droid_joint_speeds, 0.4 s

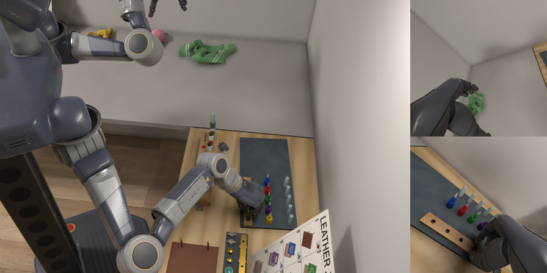R joints 74 60 -95 103 28 -73 61, 492 -342 32, -1 0 -100, 89 -45 -1, 7, tips 15 31 124, 15 63 126, 6 43 74, -10 40 66, -21 40 59. L joints -32 100 49 98 -70 -113 -56, 478 262 382, 0 0 -100, -100 0 0, 96, tips 15 12 123, 21 -106 124, 4 -106 125, -13 -107 122, -28 -104 102. Torso joints 508. Base. Camera 97 -908 1041, 28 63 -72, 91 -40 0

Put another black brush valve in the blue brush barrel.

[0.01, -0.02, -0.02, -0.02, -0.02, 0.02, 0.00, 0.99, 0.002, 0.014, -0.006, 0.003, -0.017, -0.005, 0.000, 0.000, -0.003, 0.000, 0.002, -0.004, -0.001, 0.000, -0.003, 0.00, 0.00, 0.00, 0.00, 0.00, 0.00, 0.00, 0.00, 0.000, 0.000, 0.000, 0.000, 0.000, 0.000, 0.000, 0.000, 0.000, 0.000, 0.000, 0.000, 0.000, 0.000, 0.000, 0.000, 0.000, 0.000, 0.000]
